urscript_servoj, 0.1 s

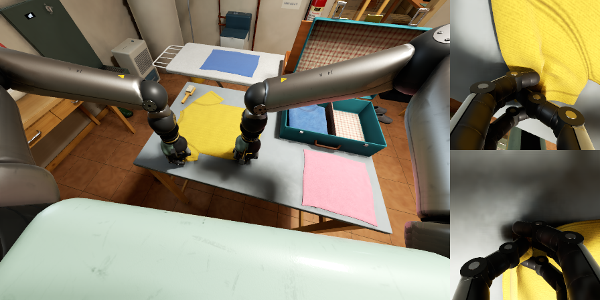R joints 103 13 -116 110 -64 5 102, 439 -30 18, 0 1 -100, 13 99 1, 0, tips 0 -4 141, 23 -4 140, 0 14 146, -23 -1 142. L joints 107 48 -123 129 -68 -3 -84, 397 236 18, 0 1 -100, 34 -94 -1, 0, tips 0 -2 140, 23 7 140, 0 -12 146, -23 7 140. Torso joints 704. Base. Head 8 58. Camera 121 10 576, 52 7 -85, 14 -99 0
servoj([1.8058, 0.2321, -2.0181, 1.9181, -1.1215, 0.0805, 1.7841]) # right
rq_move(254) # right
set_thumb([0.000, -0.004, 0.141]) # right
set_index([0.023, -0.004, 0.140]) # right
set_middle([0.000, 0.014, 0.146]) # right
set_ring([-0.023, -0.001, 0.142]) # right
servoj([1.8758, 0.8457, -2.1463, 2.2490, -1.1917, -0.0540, -1.4630]) # left
rq_move(255) # left
set_thumb([0.000, -0.002, 0.140]) # left
set_index([0.023, 0.007, 0.140]) # left
set_middle([0.000, -0.012, 0.146]) # left
set_ring([-0.023, 0.007, 0.140]) # left
set_torso([0.704])
set_base([0.000, 0.000, 0.0000])
set_head([0.1400, 1.0135])

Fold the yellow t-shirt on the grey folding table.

servoj([1.8024, 0.2271, -2.0207, 1.9123, -1.1219, 0.0812, 1.7833]) # right
rq_move(255) # right
set_thumb([0.000, 0.016, 0.128]) # right
set_middle([0.000, -0.004, 0.139]) # right
set_ring([-0.023, -0.004, 0.140]) # right
servoj([1.8719, 0.8488, -2.1500, 2.2462, -1.1886, -0.0575, -1.4736]) # left
rq_move(254) # left
set_thumb([0.000, -0.019, 0.128]) # left
set_index([0.023, 0.007, 0.139]) # left
set_middle([0.000, 0.008, 0.139]) # left
set_ring([-0.023, 0.006, 0.140]) # left
